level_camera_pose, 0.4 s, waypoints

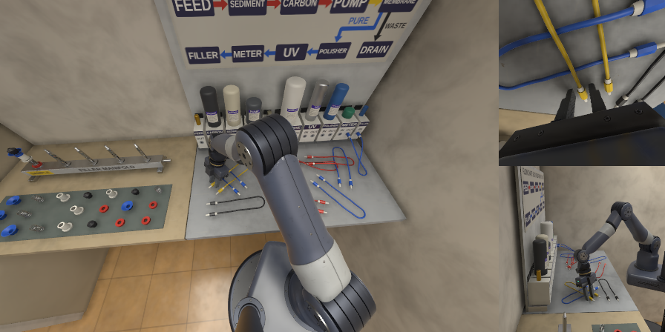R -159 663 382, -22 95 -22, 70 -1 -72, 28. Base. Head 23 54. Camera 678, 0 81 58, 100 0 0
R460666345478595478570499428028 B500500500 E500500

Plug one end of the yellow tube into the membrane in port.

R460666345478595478570499428000 E499499
